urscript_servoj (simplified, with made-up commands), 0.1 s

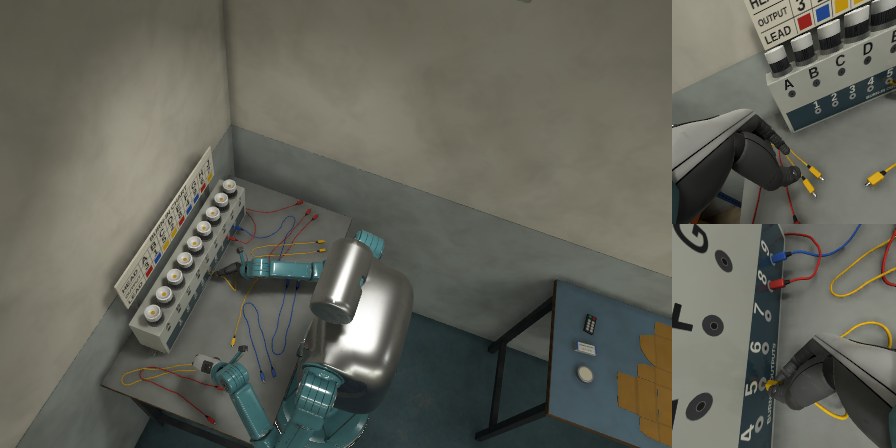R joints 16 9 -23 98 -6 -66 155, 557 -154 52, 81 46 -36, 2 -65 -76, 1, tips 17 34 124, 16 56 126, 6 45 62. L joints 6 29 -15 135 18 -82 47, 416 186 136, 9 -31 -95, -99 -15 -5, 12, tips 15 -28 124, 15 -66 125, 6 -44 74. Torso joints 348. Base. Camera 76 561 1726, 6 -55 -83, -94 -31 14
right: servoj([0.2724, 0.1552, -0.4019, 1.7037, -0.1126, -1.1529, 2.6974])
right: rq_move(253)
right: set_thumb([0.017, 0.034, 0.124])
right: set_index([0.016, 0.056, 0.126])
right: set_middle([0.006, 0.045, 0.062])
left: servoj([0.1042, 0.5031, -0.2591, 2.3573, 0.3165, -1.4271, 0.8254])
left: rq_move(223)
left: set_thumb([0.015, -0.028, 0.124])
left: set_index([0.015, -0.066, 0.125])
left: set_middle([0.006, -0.044, 0.074])
set_torso([0.348])
set_base([0.000, 0.000, 0.0000])

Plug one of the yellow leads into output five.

right: servoj([0.2996, 0.1441, -0.4000, 1.6767, -0.1090, -1.1545, 2.6912])
right: rq_move(255)
right: set_thumb([0.019, 0.061, 0.112])
right: set_index([0.021, 0.027, 0.112])
left: servoj([0.1063, 0.5027, -0.2594, 2.3538, 0.3178, -1.4264, 0.8245])
left: set_index([0.015, -0.066, 0.126])
left: set_middle([0.006, -0.043, 0.074])
